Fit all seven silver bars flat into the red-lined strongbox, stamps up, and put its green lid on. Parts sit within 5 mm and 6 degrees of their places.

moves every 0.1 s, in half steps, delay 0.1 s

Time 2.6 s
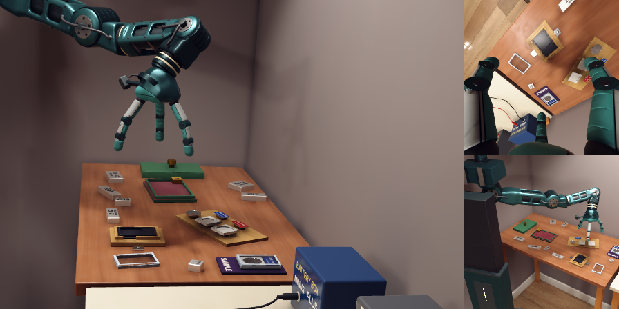C511 R465565611500600500586500551148t500416653i573542653m427542653e423508654

hold
R502500501500498500500t500506500i495497500m505497500
R505500505500494500500t500512500i490494500m510494500
R517500516500480500500t500511500i490494500m510494500
R533500531500464500500t500509500i491495500m509495500
R546508550500450500500t500506500i491495500m509495500
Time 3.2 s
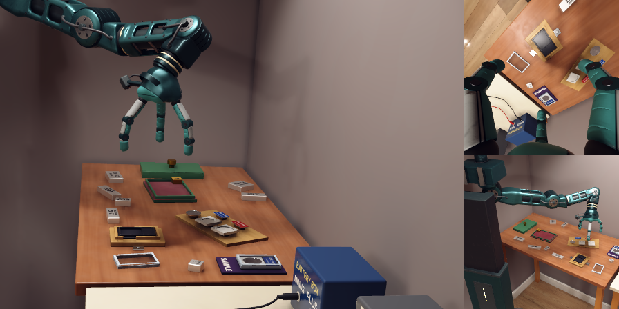C511 R466565613500600500583500556131t500426653i564537653m436537653e423509655

R557518568500440500500t500505500i491495500m509495500
R553534586500436500500t500505500i491495500m509495500
R542546599500434498500t500507500i491495500m509495500
R520556609500432498500t500508500i497498500m503498500
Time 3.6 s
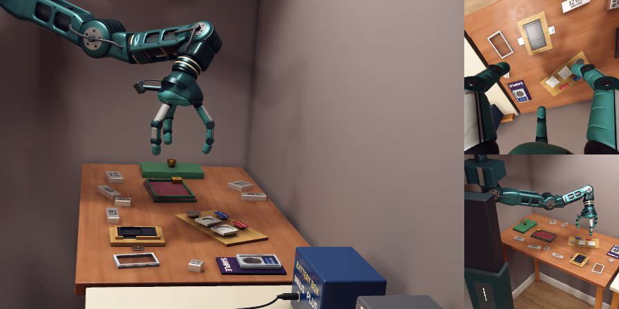C511 R476568626500600500554500584110t500433653i554531653m446531653e425517665

R498560614500432500500t500508500i496498500m504498500
R476562618500432500500t500499500i499499500m501499500
R456562619500434500500t500505500i486492499m514492499
R445560607500438500500t500499500i499499500m501499500
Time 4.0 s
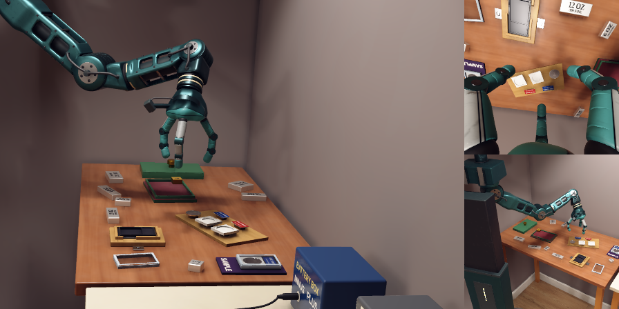C511 R477581649500600500508500600097t500441653i549528653m451528653e416540681

R445560591502442500500t500505500
R456556563502454500500
R470548537502470500500
R486534518502486500500
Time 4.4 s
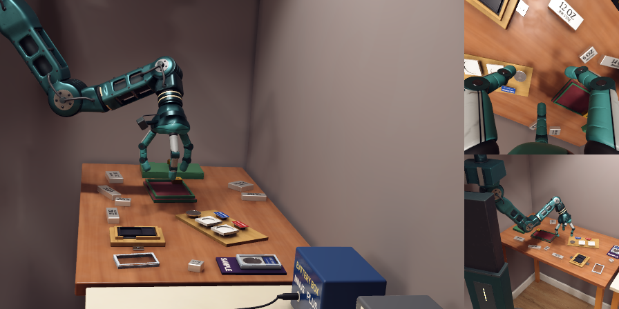C511 R466593668500600500467500594092t500444653i546527653m454527653e398557691

R495522505
R502510500500500500500
R502502500
hold
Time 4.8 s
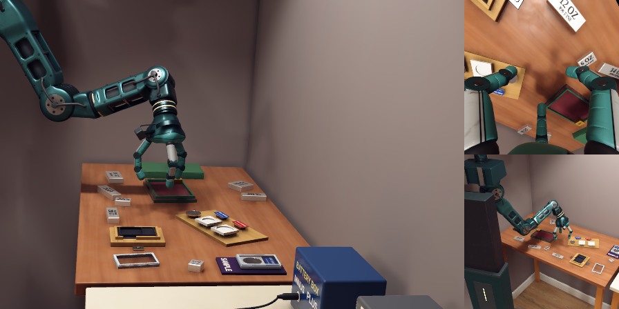C511 R464599671500600500461500592092t500445653i547527653m453527653e394560692

hold
hold
B500500497
B501500489
B503500476
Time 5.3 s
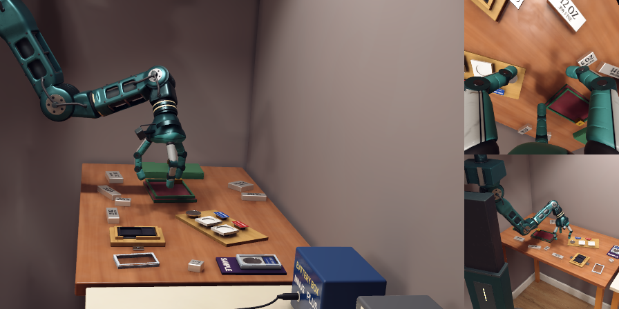C511 R464598670500600500461500592092t500445653i547527653m453527653e394559692

R500500498 B505500464
B507500453
B508500444
R500502498 B508500436
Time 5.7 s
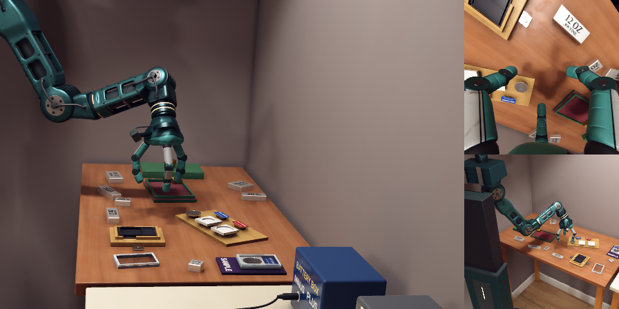C511 R464598659500600500470500595092t500445653i547527653m453527653e396559687

B509499429
B510499423
R500498498 B511499420
B511499418
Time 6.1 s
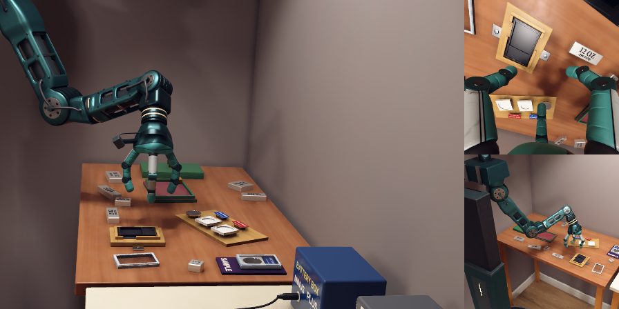C511 R459599635500600500490500599092t500445653i547527653m453527653e399560676

B510499419
B510499421
B510499424
B510499429
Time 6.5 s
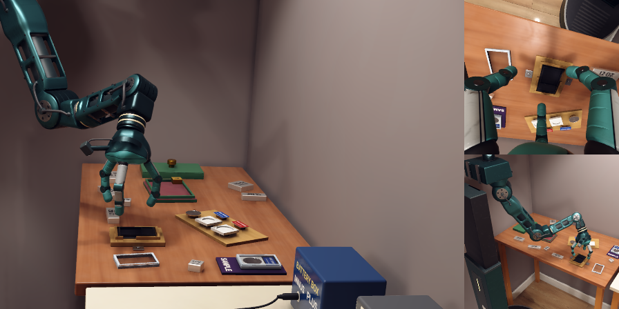C511 R448599609500600500513500599092t500445653i547527653m453527653e399559663

B508499437
B507499445
R500500502 B506499454
B505500465
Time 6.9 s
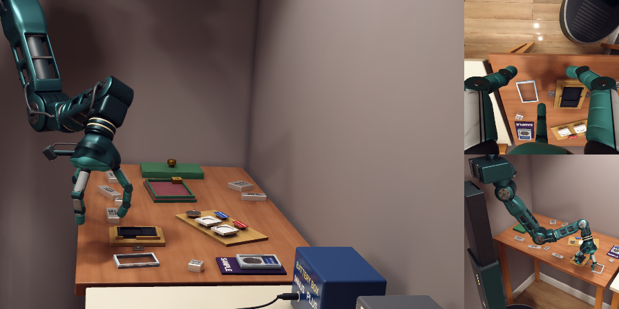C511 R435598590500600500532500595092t500445653i547527653m453527653e397559652

R500500502 B503500477
B501500489
R503500503
hold
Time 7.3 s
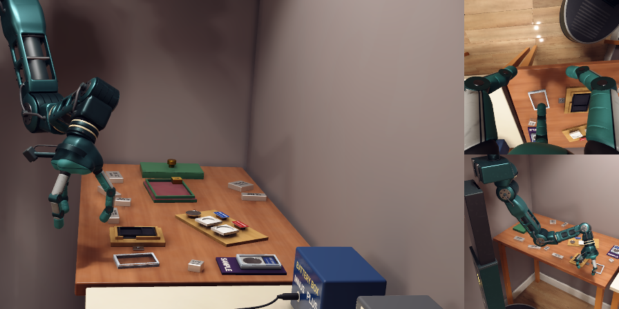C511 R429599583500600500539500592092t500445653i547527653m453527653e395559648

hold
hold
hold
R500498500
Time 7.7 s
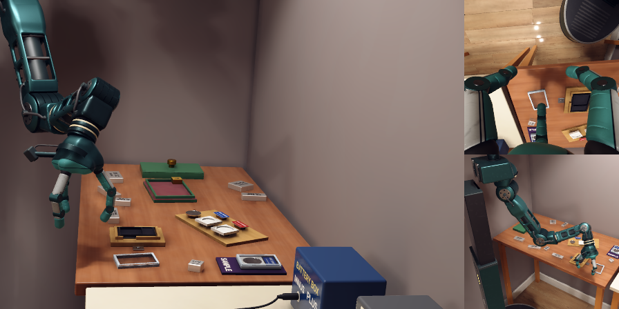C511 R429599584500600500539500592092t500445653i547527653m453527653e395560649

R500486500e500488500
R500472500e500472500
R500464500e500462500
R500472500e500468500
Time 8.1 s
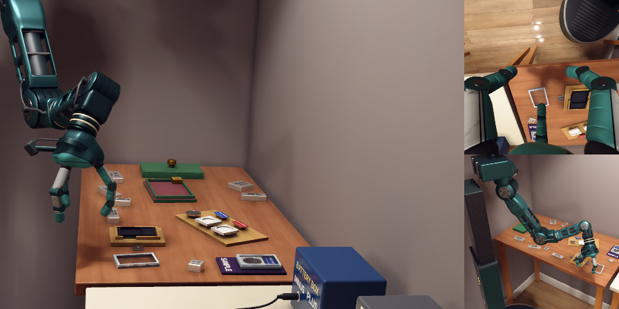C511 R429595584500600500539500592092t500445653i547527653m453527653e396557649

R500484500e500482500
R500496500
hold
hold
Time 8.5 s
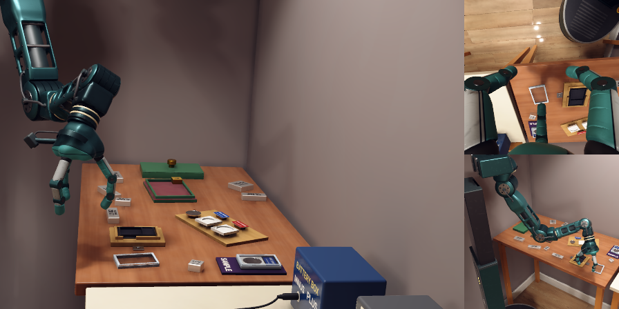C511 R429592584500600500539500592092t500445653i547527653m453527653e396552649

hold
R501498506500498500500
R502498514500496500500
R505500536500488500500
R511500559500482500500
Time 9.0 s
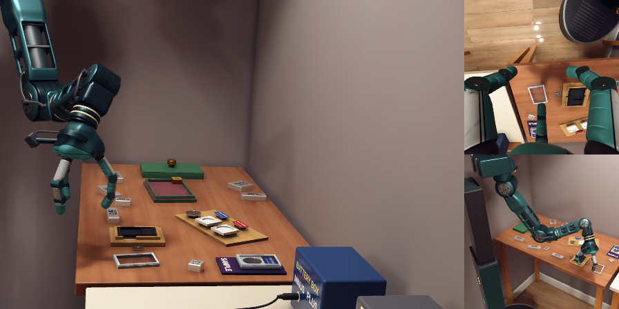C511 R429592585500600500537500593092t500445653i547527653m453527653e395553650

R515502589500476500500
R518500611500472500500
R521500623500470500500
R522500626502470500500
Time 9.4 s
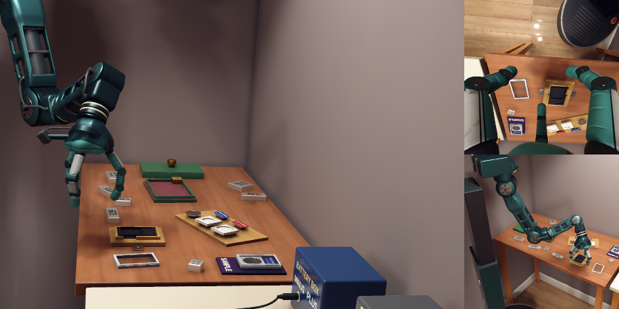C511 R432592602500600500522500598092t500445653i547527653m453527653e391558661

R522502626502468500500
R522504625502468500500
R522514625502470500500
R521524621502470500500
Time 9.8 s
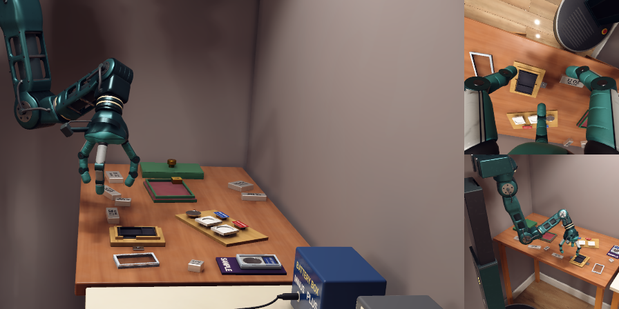C511 R437592628500600499499501600092t500445653i547527653m453527653e383563674

R519538605502472500500
R516546585502476500500
R510548555502484500500
R506542530502490500500
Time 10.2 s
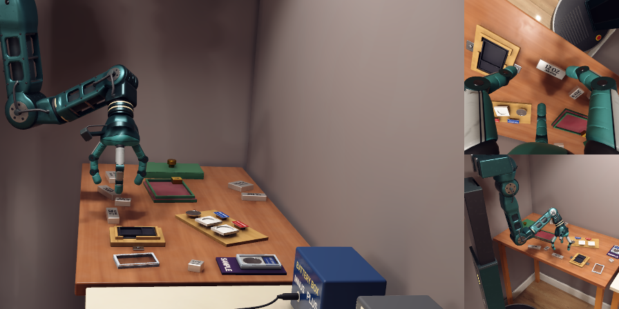C511 R440599650500600499480501598092t500445653i547527653m453527653e376564680

R503526512
R501514504
R500504500500500500500
R500502500
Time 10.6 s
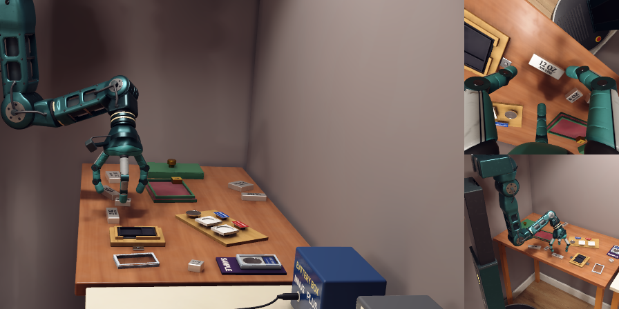C511 R441605654500600500475500597092t500445653i547527653m453527653e373564681

hold
hold
hold
R500494500
R500484500e500484500
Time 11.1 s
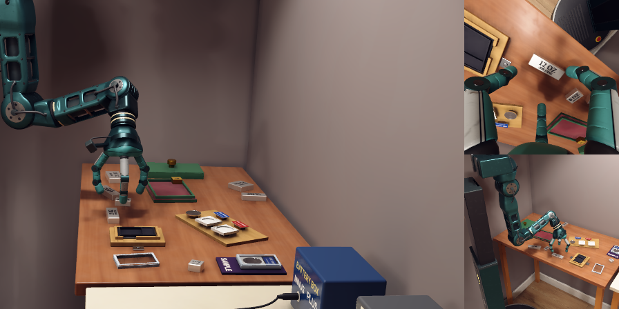C511 R441605654500600500475500597092t500445653i547527653m453527653e373564681

R500472500e500470500
R500470500e498466500
R500482500e498480500
hold
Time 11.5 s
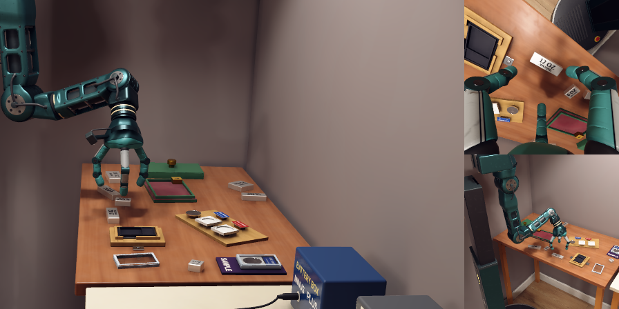C511 R441600654500600500475500597092t500445653i547527653m453527653e373560681

R500500500
hold
hold
R496506499
R492514500
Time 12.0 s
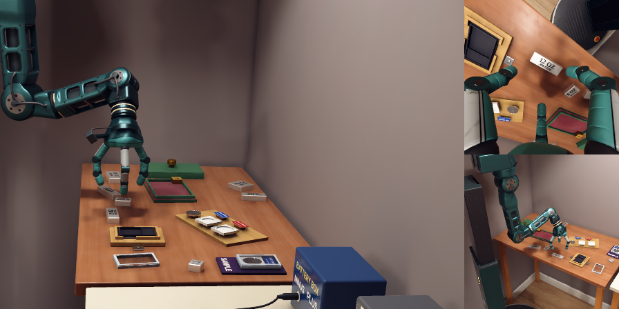C511 R441600654500600500475500597092t500445653i547527653m453527653e373559681

R484528500
R481538499
R481542497500502500500
R487538499
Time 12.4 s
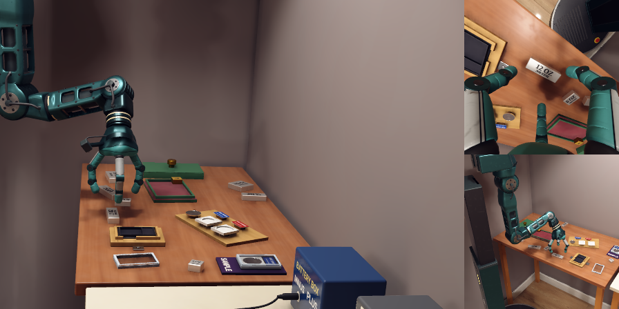C511 R437606654500600500476500597092t500445653i547527653m453527653e369559682

R494526500
R498514500
hold
hold
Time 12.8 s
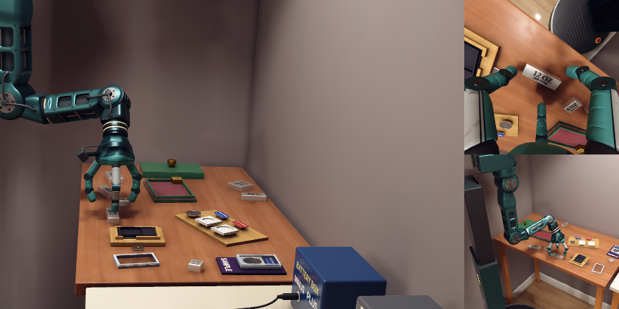C511 R436611654500600500476500597092t500445653i547527653m453527653e367559682

hold
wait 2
R502504500
R502508500
R502516500
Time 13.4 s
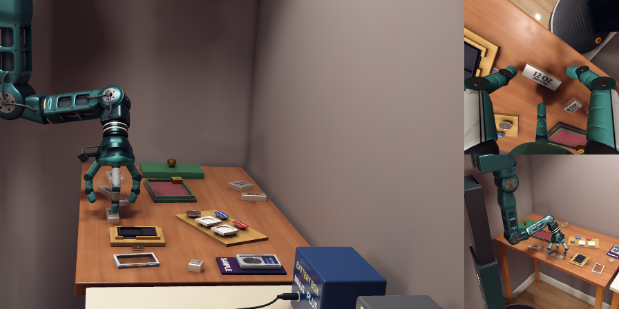C511 R436611654500600500476500597092t500445653i547527653m453527653e367559682

R500524500
R500528500
R500526500
R500520500
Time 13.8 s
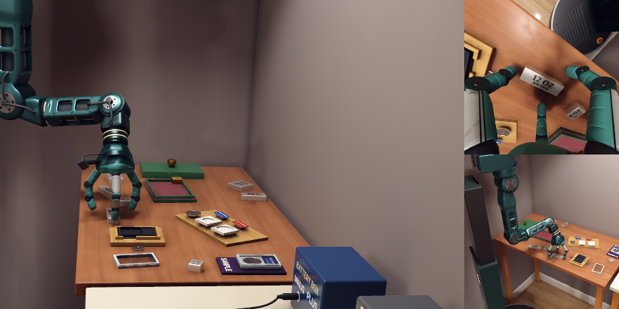C511 R436616654500600500476500597092t500445653i547527653m453527653e367559682

R500512500
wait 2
Rt500502500i498499500m502499500
Rt500504500i496498500m504498500
hold
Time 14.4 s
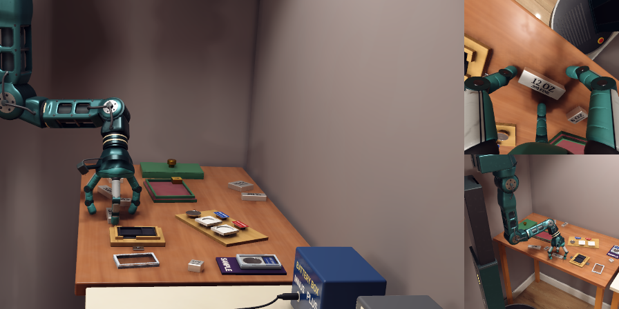C511 R437618654500600500476500597092t500446653i547527653m453527653e367559682

Rt500504500i496498500m504498500
Rt500505500i496498500m504498500
Ri496498500m504498500
Rt500505500i496497500m504497500
